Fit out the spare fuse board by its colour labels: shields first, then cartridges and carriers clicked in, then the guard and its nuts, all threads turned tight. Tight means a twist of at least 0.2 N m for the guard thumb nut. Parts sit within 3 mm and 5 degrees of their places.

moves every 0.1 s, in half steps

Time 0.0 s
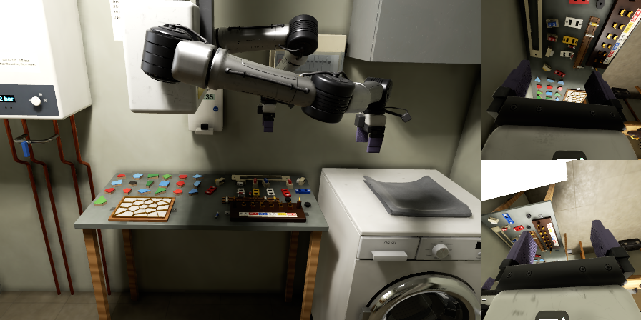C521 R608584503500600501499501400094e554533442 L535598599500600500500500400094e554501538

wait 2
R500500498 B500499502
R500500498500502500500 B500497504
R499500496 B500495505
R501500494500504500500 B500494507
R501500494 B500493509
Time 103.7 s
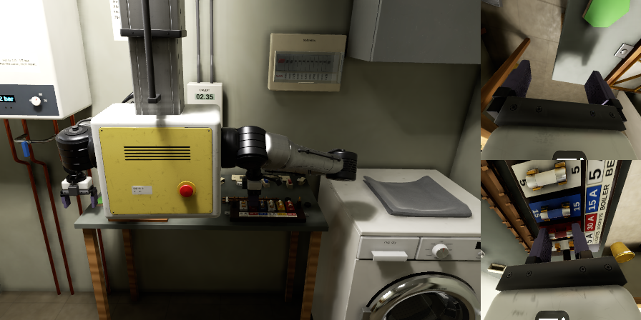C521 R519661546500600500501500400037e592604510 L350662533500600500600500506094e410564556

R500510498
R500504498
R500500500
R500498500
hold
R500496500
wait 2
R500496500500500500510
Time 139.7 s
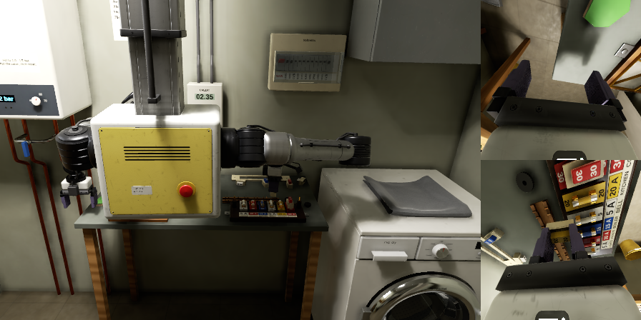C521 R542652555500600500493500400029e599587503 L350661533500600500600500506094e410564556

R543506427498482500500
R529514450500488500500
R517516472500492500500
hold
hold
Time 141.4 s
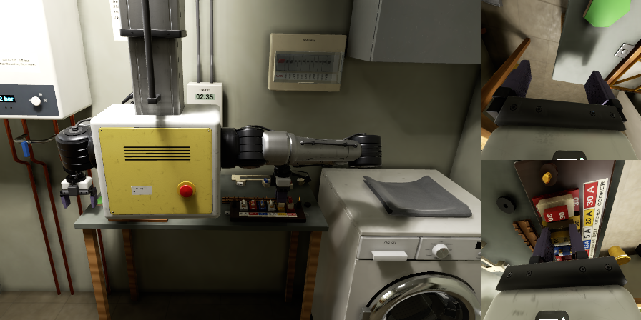C521 R548658546500600500501500400029e602584492 L350661533500600500600500506094e410564556

R500514498
R500520500
R500526498
R500530498
R500532498
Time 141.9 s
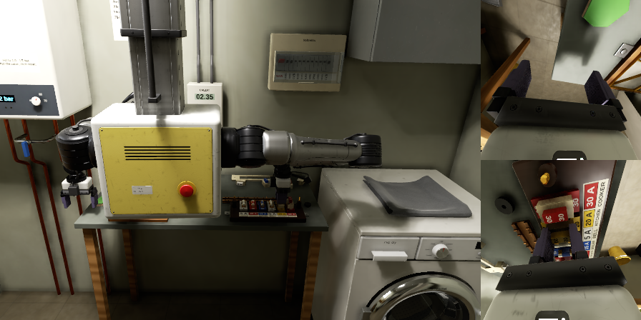C521 R548659546500600500501500400029e602584493 L350662533500600500600500506094e410564556

hold
R500530498
R500516500
R500502500
R500498502
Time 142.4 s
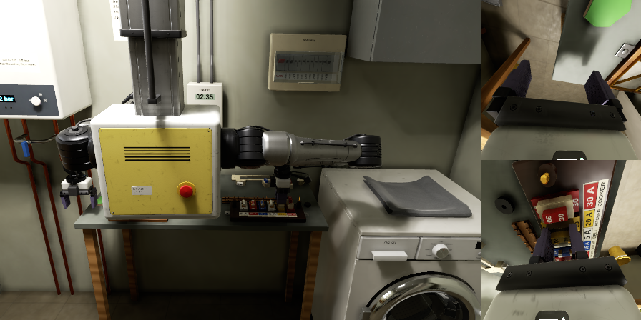C521 R548659546500600500501500400029e602584492 L350662533500600500600500506094e410565556

hold
hold
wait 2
R500498502500502500510
R500498502500502500509
hold
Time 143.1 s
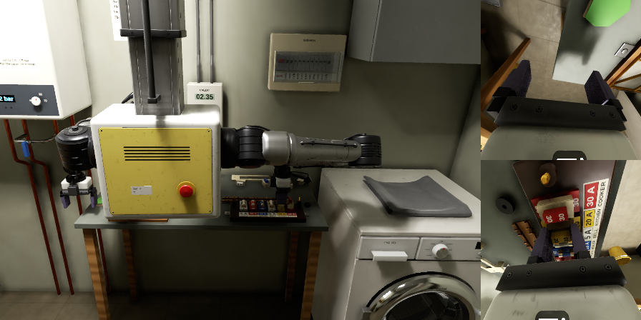C521 R548658546500600500501500400037e602584492 L350661533500600500600500506094e410564556

hold
hold
hold
R498488502500498500500
R497464505500496498500
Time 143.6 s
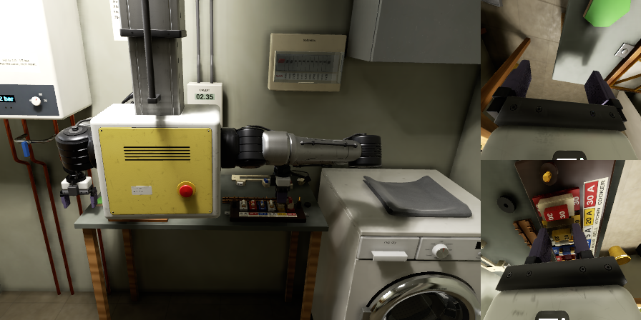C521 R547657546500600500501500400038e602584492 L350661533500600500600500506094e410564556

R489460518501488496518
R477478539502476489500e489508547
R466494553502468487500e477520572
R462498558503466485500
R466500555505466485500
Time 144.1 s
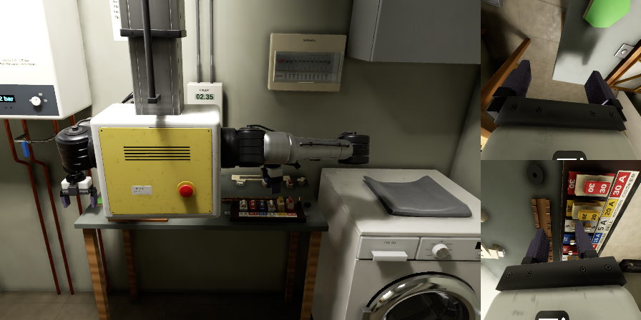C521 R540652558510599504526501403050e598587505 L350661533500600500600500506094e410564556

R466500555506466487500
R464500556508464486500
R462500558508464488500
R464500558508466488500
R466500555510466488500
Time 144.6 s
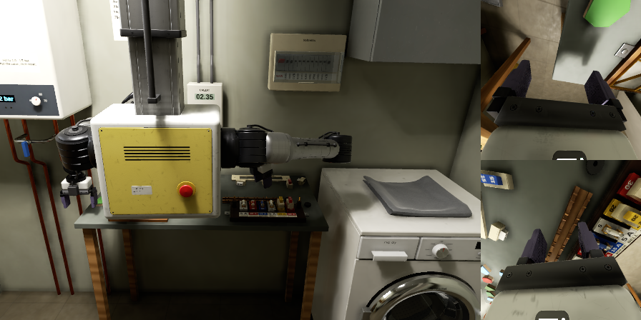C521 R531652572518597514553502415056e589592520 L350661533500600500600500506094e410564556

R464500556510466488500
R462498558510466488500
R462498558510466488500
R462500558510466490500
R462502558510466490500
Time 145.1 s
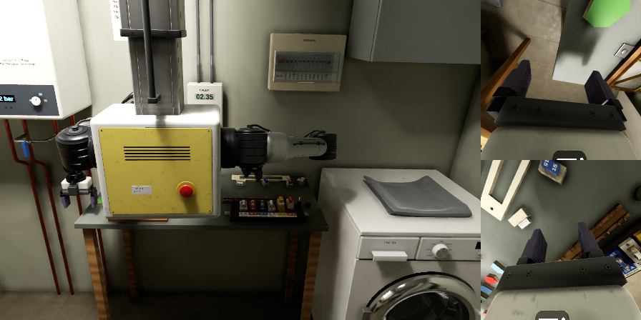C521 R520652589522593531579502439056e580594532 L350661533500600500600500506094e410564556

R462504558510466490500
R462506556513464491500
R462510556513464491500
R464520554513468493500
R465532550511470496500
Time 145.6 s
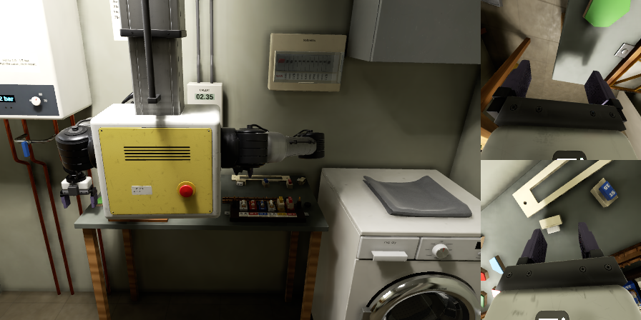C521 R510655604516587547594500467056e571596540 L350661533500600500600500506094e410564556

R474542536509478496500
R485544519506488499500
R495534507
R500518500500498500500
hold
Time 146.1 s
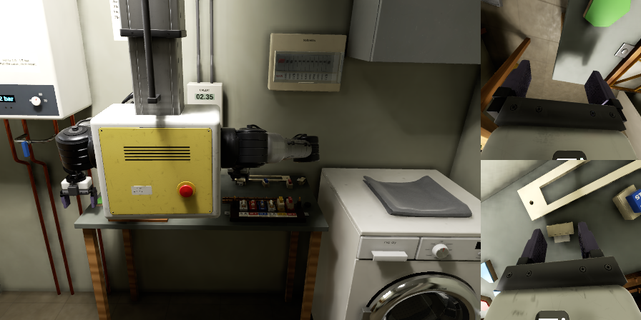C521 R507663608513585551597500475056e567601542 L350661533500600500600500506094e410564556

hold
R498514500
R496528499500502500500
R496530499
R500522500e494504503
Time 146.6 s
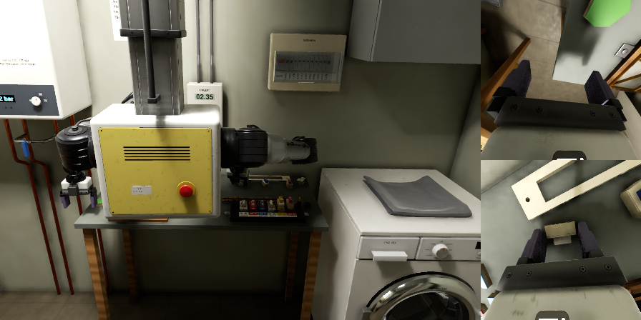C521 R506668608514585551597500474056e566603542 L350661533500600500600500506094e410564556

R502510500
R500502500
hold
R500500500500500500480
R500500500
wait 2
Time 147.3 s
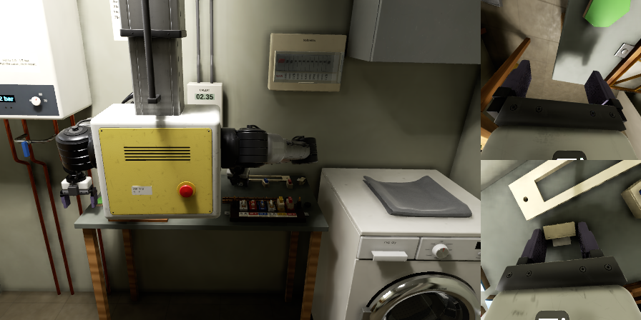C521 R507669608514585551597500474053e565603543 L350661533500600500600500506094e410564556

hold
hold
R500498500
R500482498497502505500
R501466494492506510500
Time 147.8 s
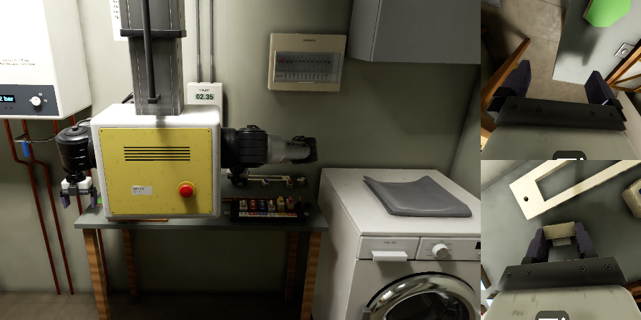C521 R506668607513585550597501474045e566602543 L350661533500600500600500506094e410564556

R502468489483510516500
R502478487477512519500
R501488485476514521500
R501494485474516521500
R501498484474516523500
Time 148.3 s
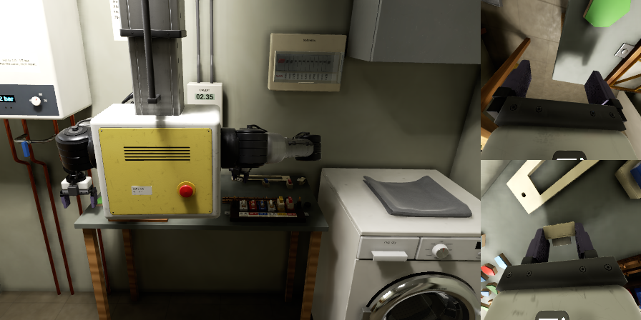C521 R507662604502595531592510462045e569599541 L350661533500600500600500506094e410564556

R501500484476514523500
R501500484476514523500
R499500484474514521500
R499500486474516521500
R499500486474516523500
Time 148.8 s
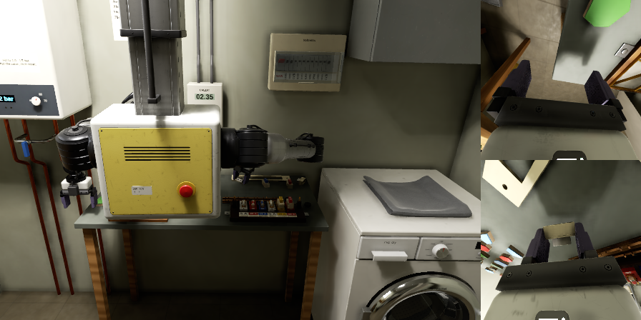C521 R507662600485598509582517446045e571600540 L350661533500600500600500506094e410564556

R499500484474514523500
R501500484476514521500
R499498486476514521500
R499498486474514523500
R499498486474516523500
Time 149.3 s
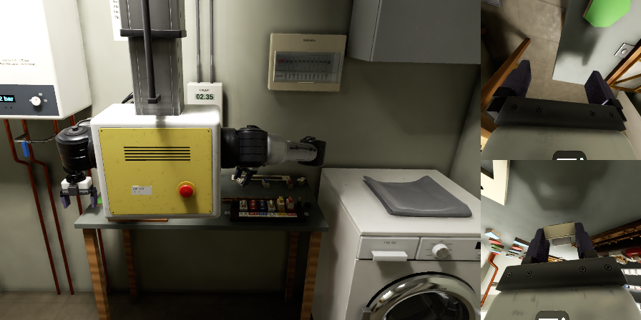C521 R507662596464593489570519431045e572603537 L350661533500600500600500506094e410564556

R499498486476516521500
R499498486476514523500
R499496486476514523500
R499498486474514523500
R497498486474514521500
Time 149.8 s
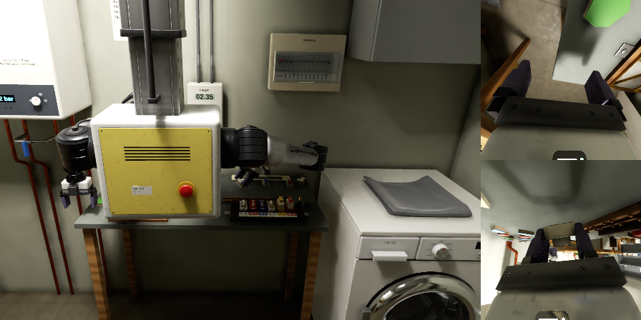C521 R507661592446580476557515419045e573607535 L350661533500600500600500506094e410564556

R498500488474516521500
R500500488476516521500
R500504488476514523500
R500510488476514521500
R498520490481510516500
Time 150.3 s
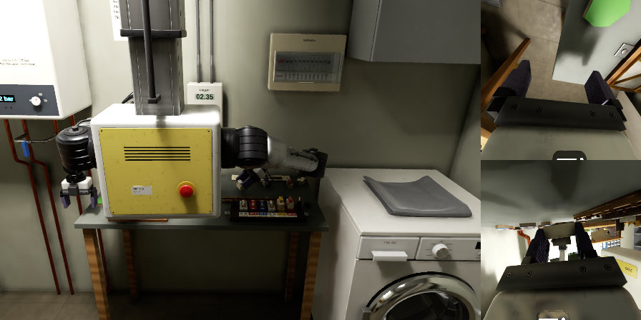C521 R506662589426558467542503409045e572612532 L350661533500600500600500506094e410564556

R499526494488506511500
R500520498495504505500
hold
R502500500
hold
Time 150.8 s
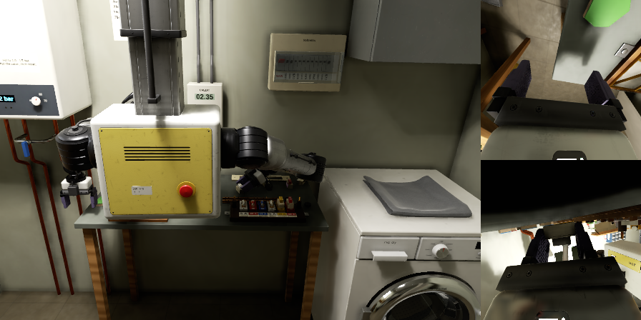C521 R506666588422553467539500408045e571615531 L350661533500600500600500506094e410564556

R500502500
R500508500
R500514500500500500510
hold
hold
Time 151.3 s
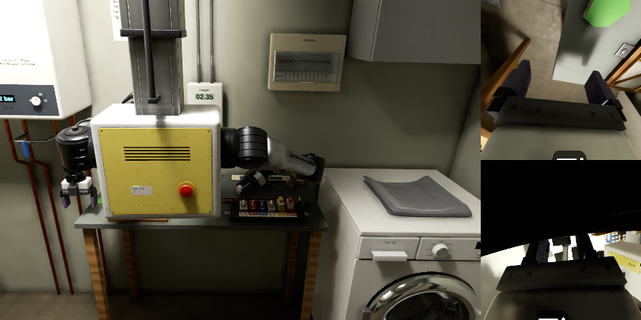C521 R507668588422553467539500408048e571616531 L350661533500600500600500506094e410564556

R500500500
R500500500500500500514
R500494500503500493500
R498488500507500484500
R500480500512500475500e519464502
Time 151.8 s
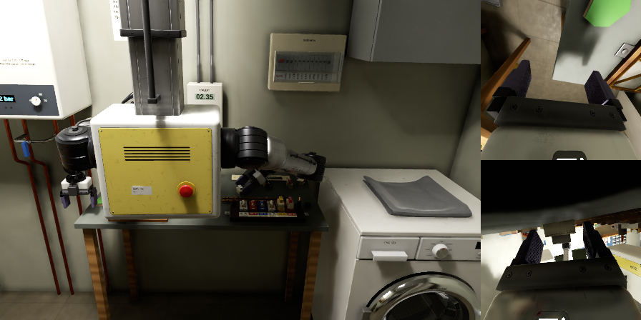C521 R506666588425558468539500408069e572614531 L350661533500600500600500506094e410564556

R500478500512500469500e521456504
R500480500514500467500
R500486500514500467500
R500492500514500465500
R500496500514500465500
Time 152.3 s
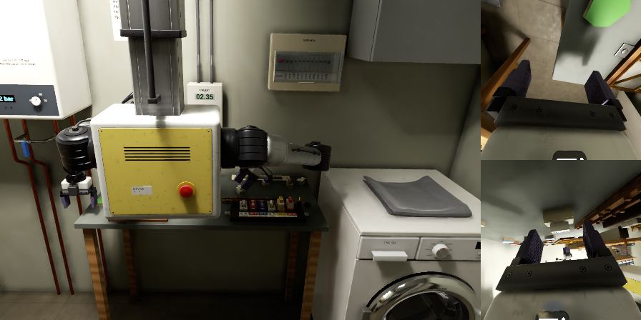C521 R506662588444579476539500408069e576604533 L350661533500600500600500506094e410564556

R500498500514500465500
R502498500514500467500
R500498500514500467500
R500498500514500465500
R500498500514498465500
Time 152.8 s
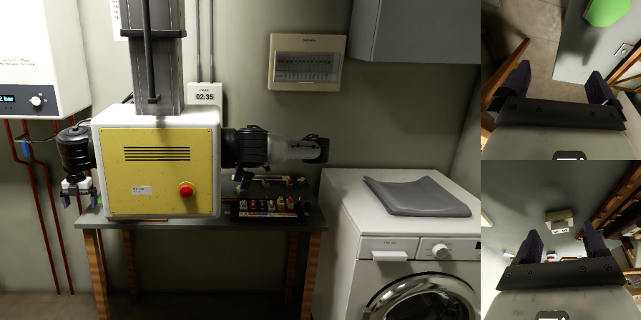C521 R506662588475596489539500408069e574599536 L350661533500600500600500506094e410564556

R500496502514498467470
R500496502513500471500
R502496500510500478500
R500496500506500487500
R500500500502500491500
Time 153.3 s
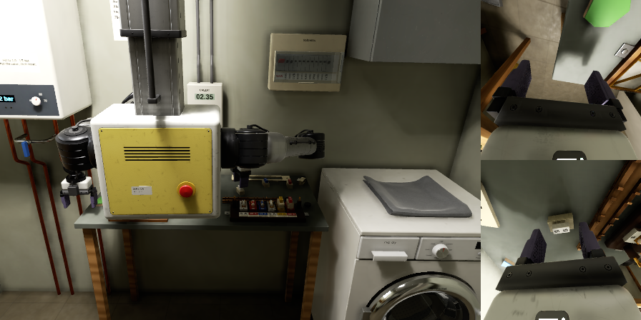C521 R507661588497600499539500408058e571596540 L350661533500600500600500506094e410564556

R500500500
hold
hold
hold
R500516500500502500500
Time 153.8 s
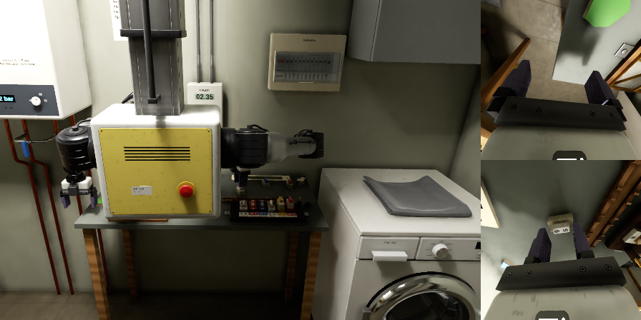C521 R507661588500600500539500408039e571596541 L350661533500600500600500506094e410564556

R500528498
R500530498
R500522500
R500512500
hold
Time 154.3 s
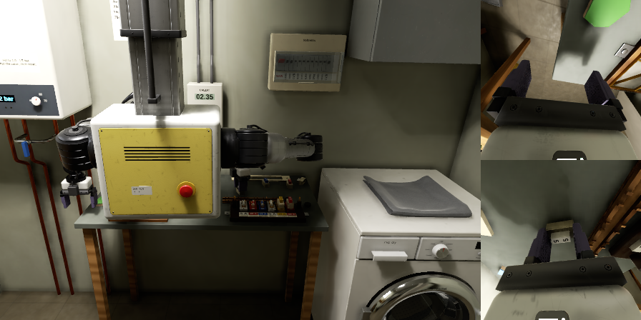C521 R507667588500600500538500408039e570599541 L350661533500600500600500506094e410564556

hold
R500500500500500500480
hold
hold
hold
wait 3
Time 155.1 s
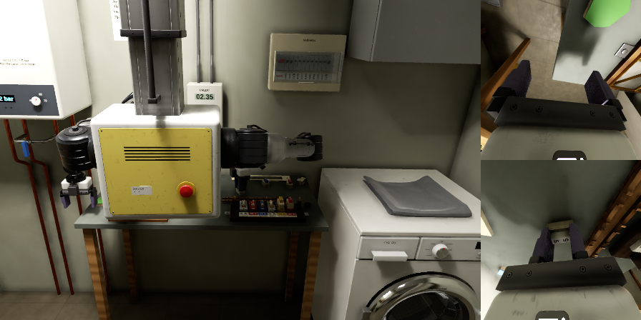C521 R507667588500600500538500408029e570599541 L350661533500600500600500506094e410564556

hold
R500496500
R500476500
R503454495500502500500
R515436483500506500500
R528432466500510500500
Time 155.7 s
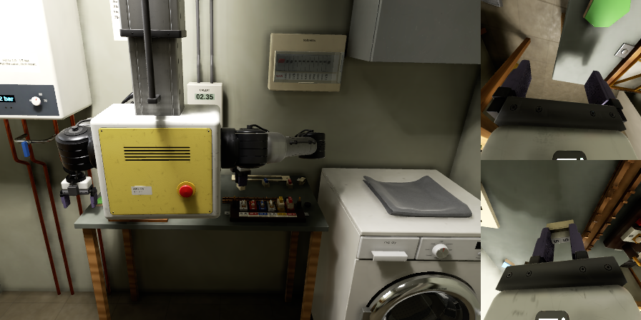C521 R507660587500600500538500407029e573595539 L350661533500600500600500506094e410564556

R542454443500514500500e552468455
R555482426500518500500
R560498419498520500500
R561500417498522500500
R560500419498522500500
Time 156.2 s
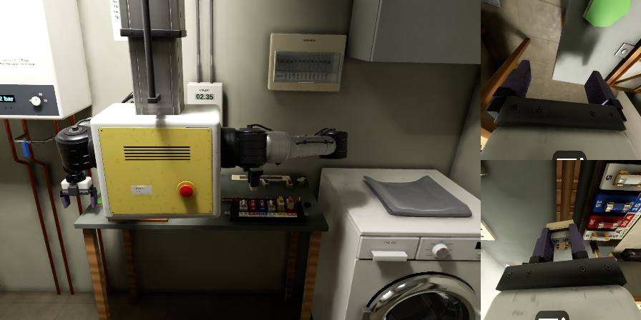C521 R522652567500600500521500402029e588590522 L350661533500600500600500506094e409564556

R560500421500522500500
R560502421500520500500
R557502424498520500500
R542510443498514500500
R526516464500508500500
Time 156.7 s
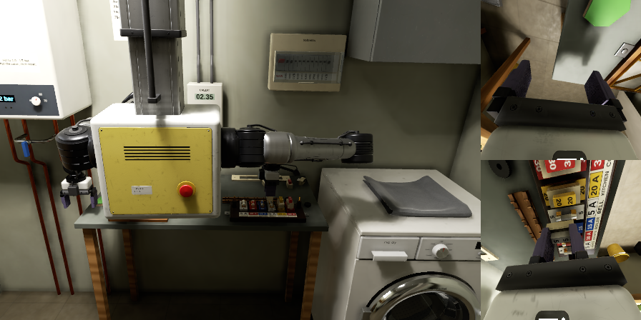C521 R537653548500600500503500400029e600585501 L350662533500600500600500506094e409564556

R511514486500504500500
hold
hold
R500500500
hold
R500502500
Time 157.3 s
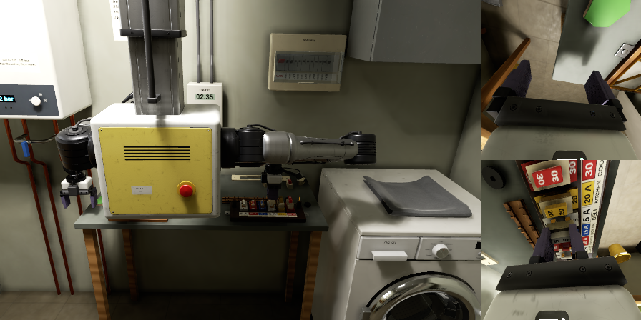C521 R538654546500600500501500400029e600585498 L350661533500600500600500506094e410564556

R500504502
R500506502
R500508500
R500512500
R500512500
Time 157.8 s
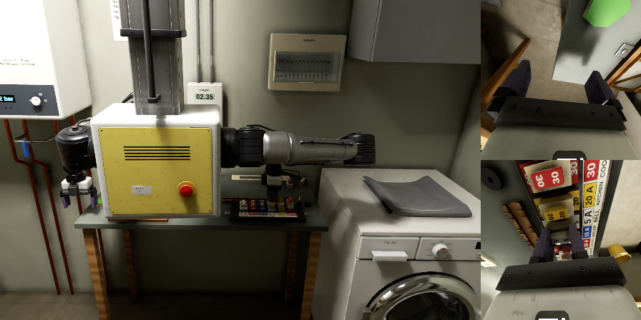C521 R538657546499600500501500400029e600585499 L350661533500600500600500506094e410564556

R500508500
hold
hold
hold
R500508500
R500516500
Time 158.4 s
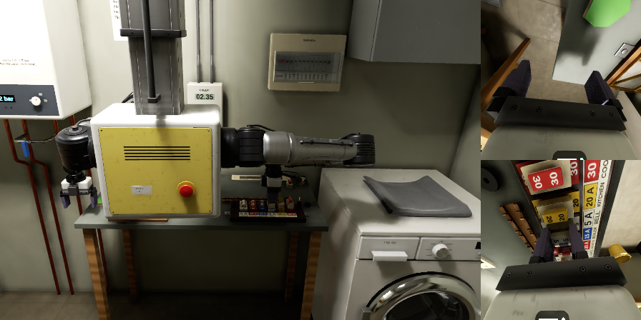C521 R538658546499600500501500400029e600586499 L350661533500600500600500506094e410564556

R500518500
R500526500
R500530498
R500532500
hold
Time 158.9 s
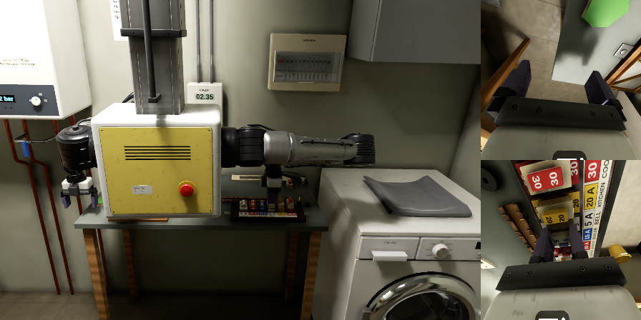C521 R538659546499600500501500400029e600586499 L350662533500600500600500506094e409564556

R500530500
R500516500
R500502502
R500498502
hold
R500496502
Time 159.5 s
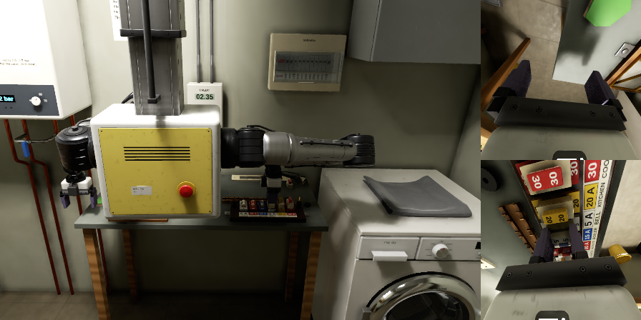C521 R538659546500600500501500400029e600586499 L350661533500600500600500506094e410564556

hold
hold
R500496502500500500510
R500496502500500500509
hold
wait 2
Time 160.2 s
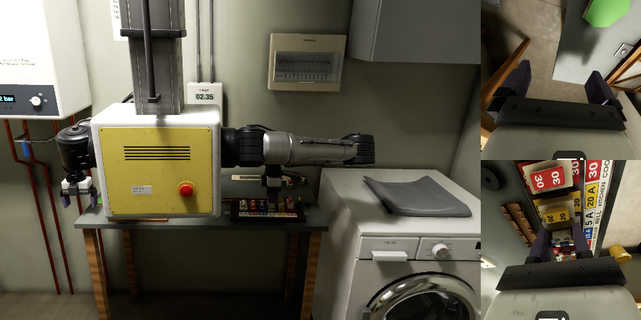C521 R538658546500600500501500400038e600586499 L350661533500600500600500506094e410564556

hold
R500490500
R501468504
R501462528500498500500
R500476565500492500503e487500539
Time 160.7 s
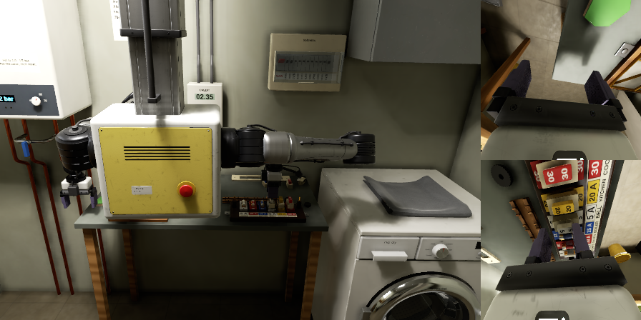C521 R538653548500600500502500400038e600585499 L350661533500600500600500506094e410564556

R499492592500490500500e477506561
R499498602500488500500e472510566
R499500602500488500500e468512567
R499502600500488500500e466510566
R499502600500488500500
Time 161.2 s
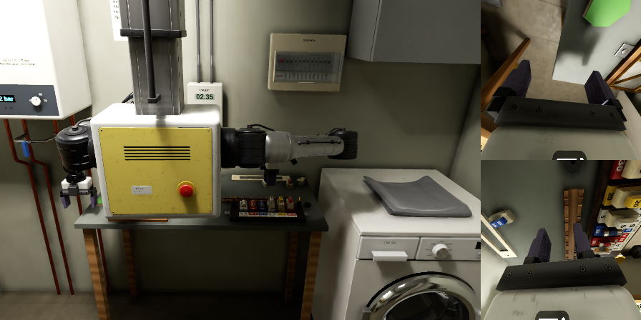C521 R538652577499600499513499401041e592587517 L350661533500600500600500506094e410564556

R501500602502488500500
R501500602502488500500
R501502600502488500500
R499510592502490500500
R499526578502492498500
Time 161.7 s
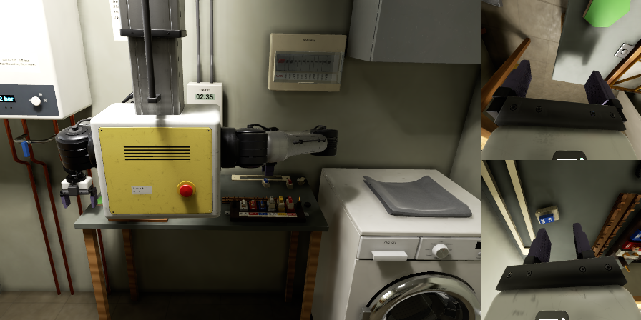C521 R538653601499600500523500403041e580590533 L350661533500600500600500506094e410564556

R500538551500494498500
R501542524
R501532506502498500500
R502516500
hold
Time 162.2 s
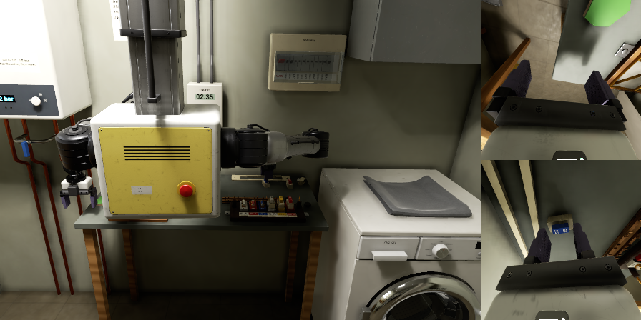C521 R538661608500600500526500403041e574594538 L350661533500600500600500506094e410564556

hold
hold
R498516500500502500500
R496528501
R496530499
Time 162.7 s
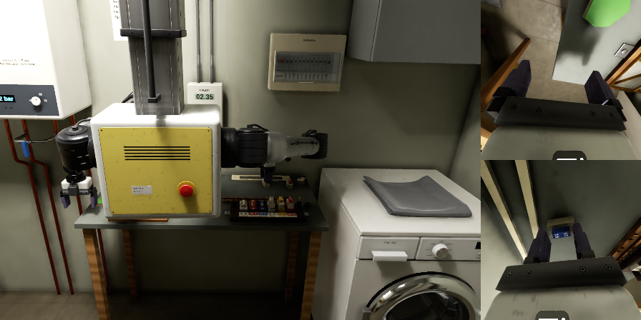C521 R537664608500600500525500403041e573596538 L350661533500600500600500506094e410564556

R500522498
R502512500
hold
hold
R500500500500500500479
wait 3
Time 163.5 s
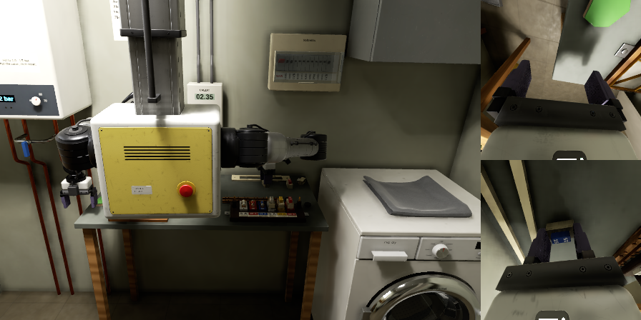C521 R537667608500600500525500403041e573597538 L350661533500600500600500506094e410564556

hold
hold
hold
hold
R500496500
R500476498
